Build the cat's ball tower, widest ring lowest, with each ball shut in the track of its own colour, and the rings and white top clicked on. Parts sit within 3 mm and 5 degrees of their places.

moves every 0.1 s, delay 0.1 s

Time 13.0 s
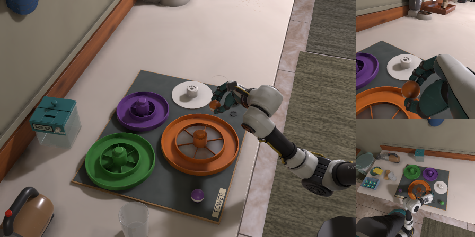C546 R529731490443582512501487599031t515523624i524569626m506568625r490541557l479541552e606754437

R459498468502480500500t502518495i499490497m500492497r499501499l500501499
R459498468502480500500
R458499467502480501500r499501499
R459500468502480501500r500502499
R461502469502480500500
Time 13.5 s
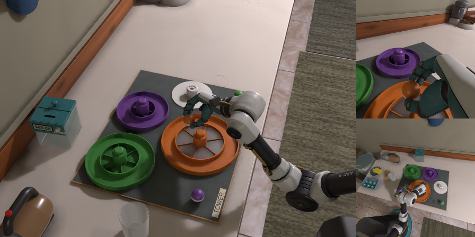C546 R506731472443582494465482592031t515523624i524569625m506568625r490542556l478542551e591754424

R468510475502483500500
R476519480501486500500
R487523488501490501500
R495520494500495501500
R499512498500498500500
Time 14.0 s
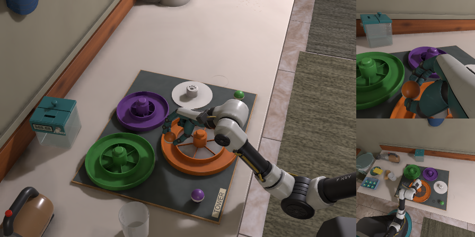C546 R493739462446582482443480580031t515523624i524569625m506568625r490543555l478542550e586754417

hold
hold
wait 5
R501503499
R502508499
R502513499t503518496
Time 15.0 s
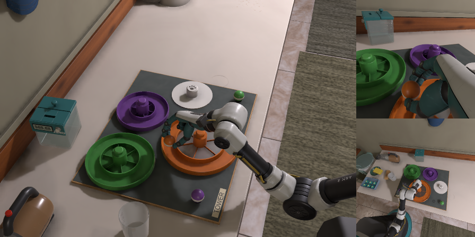C546 R493742462446582481443481580031t515523624i524569625m506568625r490543555l478542550e588755417

R501514499
R500512499
R500509499
R501504498
R501501498
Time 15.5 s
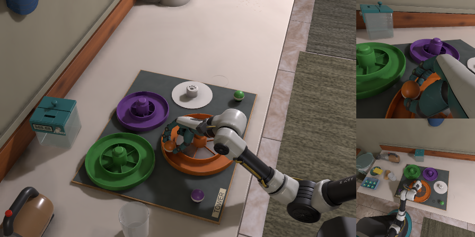C546 R493748462446582481443481580031t516523624i524569625m506568625r490543555l478542550e591757416

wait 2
Rt501509498i499495499m500496499
Rt499500500i500499500m500499500
Rt500498500i500502500m500502500
Rt500496500i500504500m500504500
Rt500494500i500508500m500509500r500499502l500499501
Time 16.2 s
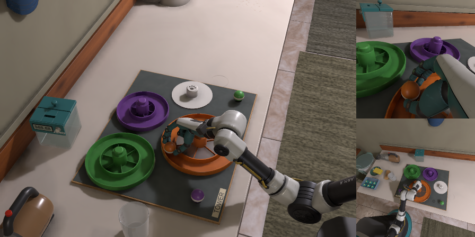C546 R493749462446582481443481580035t516520624i525570625m506569625r490543555l478542550e592757416

Rm500508500r500496504l501498505
Rt500498500i499504500m500505500r500499505l500498504
Rr500499503l501498504
R502492497t500501500r500500506l500499504
R504482495
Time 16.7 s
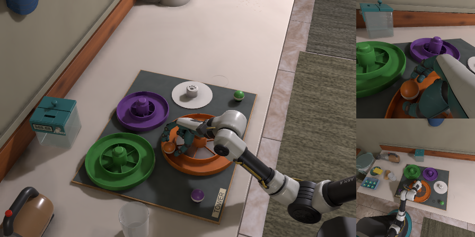C546 R493749462446582481443481580046t515516624i524577625m506577625r490541560l478539555e592757416

R498473493499499500500l500501503
R484472493497498500500r500500502l501500502
R469474493495496500500
R457479493493495499500
R453481493492495498500
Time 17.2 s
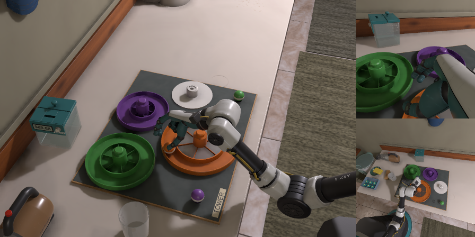C546 R488739460447581477441484579046t515516624i524577625m506577625r490540566l479539559e583751417

R451482492491495499500
R453482492492495499500
R457484493493496499500
R464486493494497499500
R474490494496498500500
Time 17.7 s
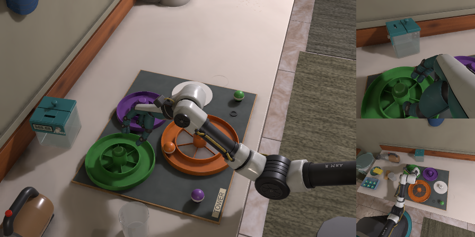C546 R463730456452578460433497574046t515516624i524577625m506577625r490540566l479539559e565732419

R485493496497498500500
R494496498
hold
hold
R500505498t500494500i500505500m500506500
R499513497
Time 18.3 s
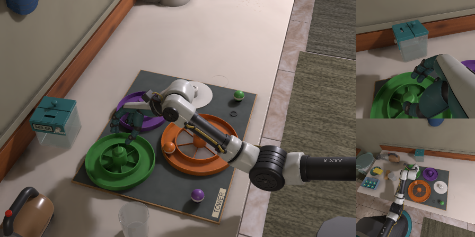C546 R457729455454577456431501573046t515516624i524577625m506577625r490540566l479539559e560723420

R497524496
R497529495
R497529495i500501500
R497522496
R498517496
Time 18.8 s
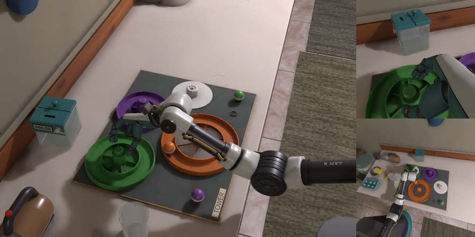C546 R455740453454577456431501573057t515511624i524582625m506583625r490540566l479539559e562727418

R499514496
R500507497
hold
hold
Rt500505500i500495500m500495500
hold
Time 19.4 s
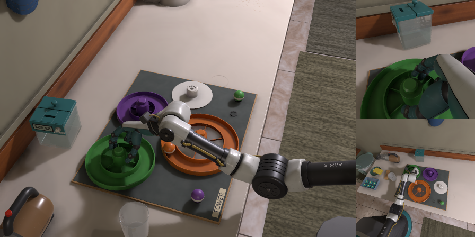C546 R454746452454577456431500573058t515510624i524583625m506583625r490540566l479539559e563729417

Rt500505500i500495500m500495500
Rt500504500i500495500m500495500
Rt500504500i500495500m500495500
Rt499504500i500495500m500495500
Rt499504500i500499500m500495500
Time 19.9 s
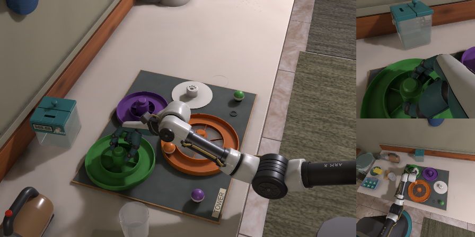C546 R454746452454577456431500573043t516517625i524575626m506575625r490540566l479539559e563729417

Rt500504500m500499500
Rt501515497i499491498m500493498r500500499l500500499
Rt503531491i498483496m499485495r500500497l500500498
R501497499t505543482i498476493m499478491l501500497
R501490499501501501500r500500497
R503479500501502501500t505543482i497475493m500478491r500500497l501501497
R508465500500503500500r500500497
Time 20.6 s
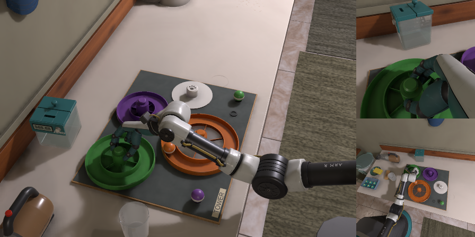C546 R454746453453577456432500573036t515522624i524573625m506572625r490540563l479539557e563729417

R517455503500504500500r500500497l500500498
R532455506500509500500r500500497l500500498
R545464510500513500500
R555478512500515500500
R559489514500515500500r499501498l500501498
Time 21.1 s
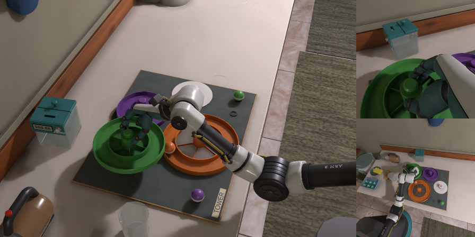C546 R465728455448577462441500581036t515522624i523573626m506572625r491540559l479540553e565732417

R561497515500515499500
R561498515500514499500
R561498515500513499500r500501499l500501499
R561499514500513500500
R557500513500514500500
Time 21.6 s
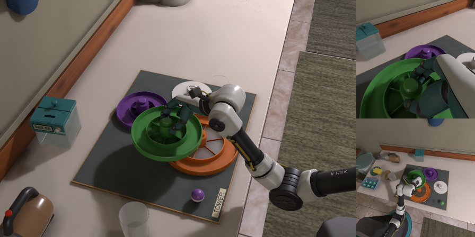C546 R494726464440577476463500593036t515521624i523573626m506572625r490541557l478541551e579747420

R552501512500514499500r500502499
R539505509500510499500
R524508505500505499500
R512506502
R504501500
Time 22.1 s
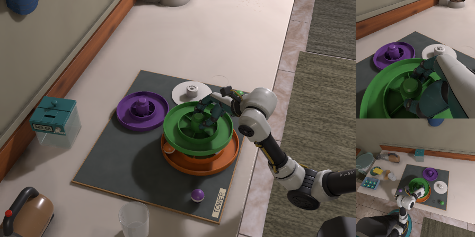C546 R515727470437577487480500598036t515521624i523573626m506572625r490543556l478541551e594755425

hold
hold
hold
R502503498
R502507498
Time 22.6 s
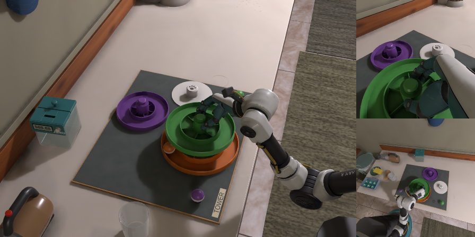C546 R517729470437577488481500598036t515521624i523573626m506572625r490543556l478541551e595755426

R502510498
R501509498
R501510498
R501511498
R500512499
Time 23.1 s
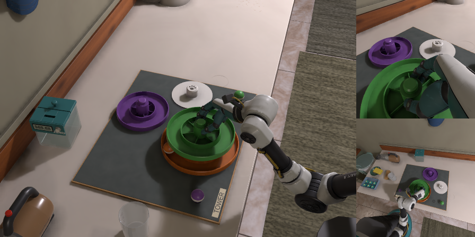C546 R517734470437577488481500598036t516522624i523573626m506572625r490543556l478541551e599758425

R500517499
R500517499
R499515499
R499507499
R499500499
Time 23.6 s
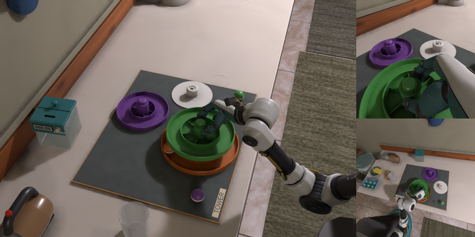C546 R517735470435575489480498598036t518522624i525574626m507572625r490543556l478541551e601759425

R499496499
R500494498499501499500
hold
R501495498
hold
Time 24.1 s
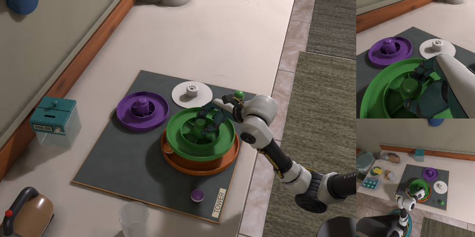C546 R517734470437577488481500598036t516522624i523573626m506572625r490543556l478541551e599758425

hold
R501497498t503523494i499487498m500489497
R501498498t501500500i500499500m500499500
R501499498t500498500i500502500m500502500
R500497499t500496500i500504500m500504500
R500490498t500490499i500509499m500509499r500499502l500499501
R502482500m500510499r500496503l500498505
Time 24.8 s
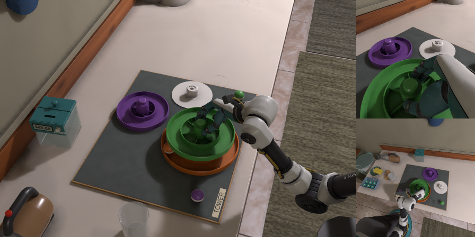C546 R517734470437577488481500598042t515519624i524576626m506575625r490543556l478541551e599758424

R507476506501504499500t500495500i500503499m500504500r500499505l500499504
R515477514501508498500t500500501i500499500m500499501r500499504
R524485525501512498500t500502500i500498500r500501505l501499504
R532496534502515498500t500502500r500499505l501499504
R537504539502517497500i500499500r500499504l501499504
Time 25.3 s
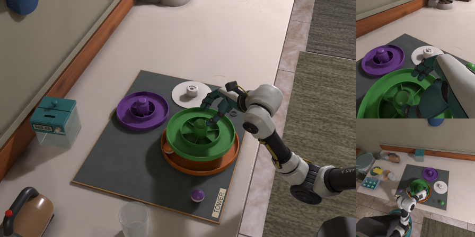C546 R522725476437578495490499600055t515512624i524581625m506581626r490541562l478540556e597754431

R537506539502517497500r500500502
R536506540503517497500r500500501
R536506540503518497500
R537506540503518497500
R536506539502517497500
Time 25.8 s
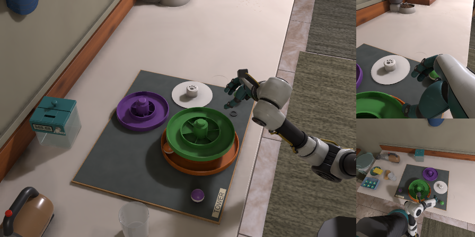C546 R540729497443580515519495598053t515513624i524580625m506580626r490540566l479539559e617749448

R534506538502516497500
R531505534502515498500
R524504526502512498500
R517502517501508498500
R508500508501504499500
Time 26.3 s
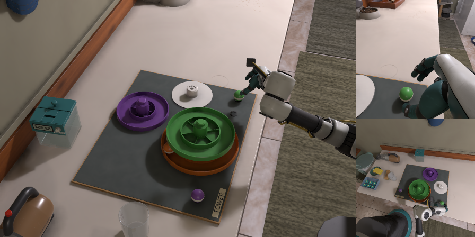C546 R556733516452582532544491589053t515513624i524580625m506580626r490540566l479539559e634739459

hold
hold
hold
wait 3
R499499498
hold
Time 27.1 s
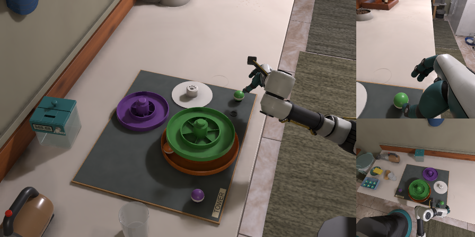C546 R558733518454582534547490588053t515513624i524580625m506580626r490540566l479539559e635738460

hold
R500498499
hold
R499501500
R496507501
R492516504
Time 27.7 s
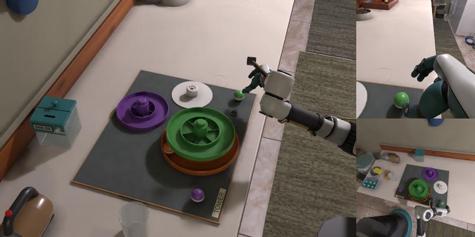C546 R558734519454582534547490588053t515513624i524580625m506580626r490540566l479539559e635739460

R489524506
R489527507
R492523505500500500500
R495519503
R497515501
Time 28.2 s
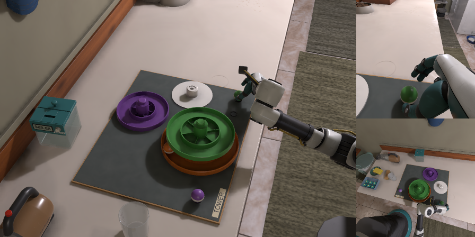C546 R553746522454582534547490588053t515513624i524580625m506580626r490540566l479539559e629746453

R498511500
hold
hold
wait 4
R501497499
hold
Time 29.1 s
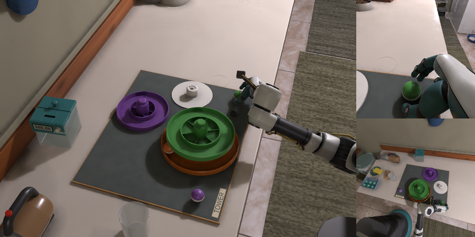C546 R552750522454582534547490588053t515513624i524580625m506580626r490540566l479539559e629748451

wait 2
Rt500505500i500495500m500494499
hold
Ri500495500m500495500
Rt500504500i500495500m500496500
Rt499504500i500495500m500496500
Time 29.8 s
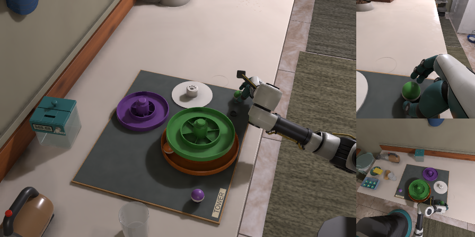C546 R553750522454582534547490588043t516517624i524576625m506575625r490540566l479539559e629748451

Ri500495500m500495500
Rt500504500i500495500m500495500
Rt500499500i500495500m500495500
Ri500495500m500495500
Rt500505499i500499499m500499499
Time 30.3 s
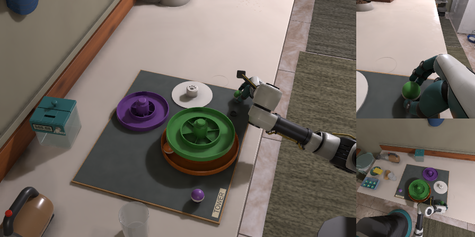C546 R553750522454582534547490588034t515520624i524569626m506569625r490540566l479539559e629748451

Rt501513498i499497499m500497499r500500498l500501498
Rt502520496i499495498m500495497r500500497l501500497
R500494497i499493498m500493497l501500497
R499488495501499500500t501517496i499491498m500492497r500500497l501500497
R497481489502496499500r500500497
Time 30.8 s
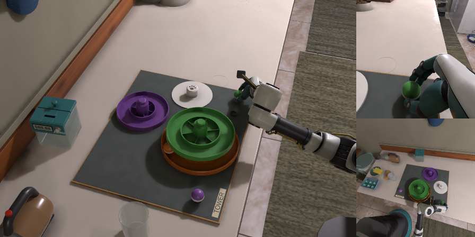C546 R553749522454582534547490588031t515523624i524569625m506568625r490540563l479539557e629748451

R493478479503491499500l500500498
R489477468504486498500r500500497l500500498
R487478458504483497500
R484478452505482497500r500501497l500501498
R483478450505482498500
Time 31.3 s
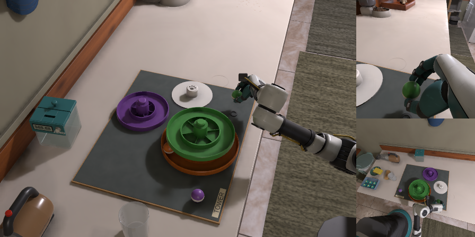C546 R549740511451582530531484594031t515522624i524568625m507568625r491540559l479539554e629749450

R482479450505481498500
R482479450505481497500r499501499l500501499
R484481454505482497500
R486484460505483498500
R490491469504486498500r500501499l500501499
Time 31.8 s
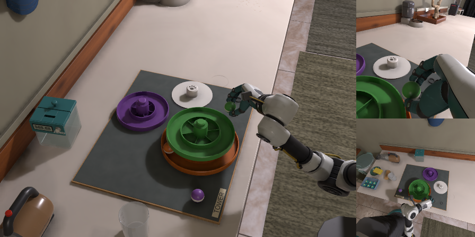C546 R540730487447582521500475597031t515522624i524568625m507568625r490541557l479541552e617758436

R493498478503491499500
R496501486
R498501493
hold
hold
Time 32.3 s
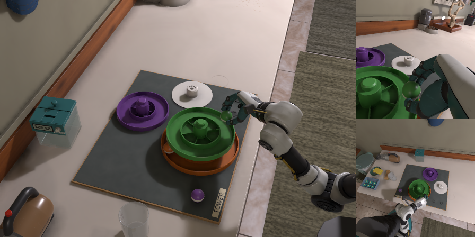C546 R537729477446582517486471595031t515522624i524568625m507568625r490542556l478542551e612761427

hold
hold
R500499498
hold
R500499498
R500499498
